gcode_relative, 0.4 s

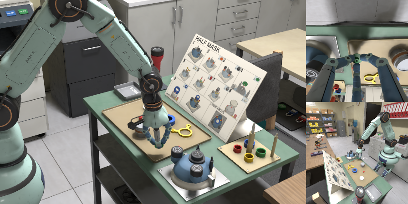R 434 -157 61, 14 -5 -99, 49 87 3, 16, tips 0 -15 147, 15 8 147, -15 8 147. Base. Camera -190 -1086 896, 46 72 -52, 85 -52 3

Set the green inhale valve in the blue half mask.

G91 G1 X17.4 Y-51.1 Z55.0 A-4.4 B-8.4 C0.4 S1.1
